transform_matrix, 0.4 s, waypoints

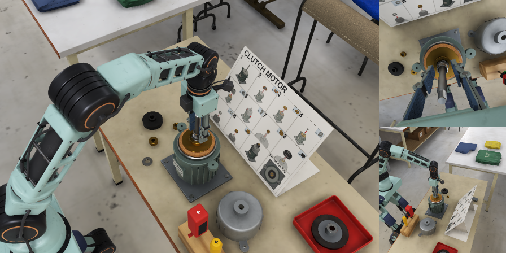R 537 56 222, 0 1 -100, 0 -100 -1, 44. Base. Camera 140 -520 1130, 33 52 -79, 84 -54 0
matrix: 1.000 -0.003 0.000 0.537 -0.003 -1.000 0.006 0.056 0.000 -0.006 -1.000 0.222; gripper: 0.044
base: 0.000 0.000 0.000

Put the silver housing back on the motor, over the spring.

matrix: 1.000 -0.029 0.004 0.537 -0.029 -1.000 0.006 0.052 0.004 -0.006 -1.000 0.342
